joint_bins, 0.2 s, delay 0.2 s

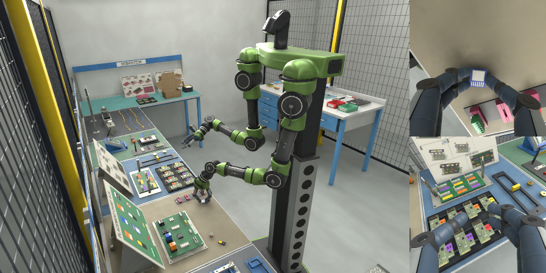R joints 55 -14 119 64 -95 39, 439 -429 1073, 80 -18 -57, -23 -97 0, 30, tips 0 -24 145, 12 23 146, -12 23 146. L joints -45 2 88 -20 -55 -146, 419 -77 881, -2 0 -100, 95 -31 -2, 21, tips 0 20 146, 12 -19 148, -12 -19 148. Torso joints 780. Base. Camera 701 1094 1866, -23 -87 -43, -96 28 -5

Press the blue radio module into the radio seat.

128 128 128 128 128 128 61 128 128 128 128 128 128 128 128 128 136 126 139 122 115 150 13 128 128 128 128 128 128 128 128 128 128 128 128 128
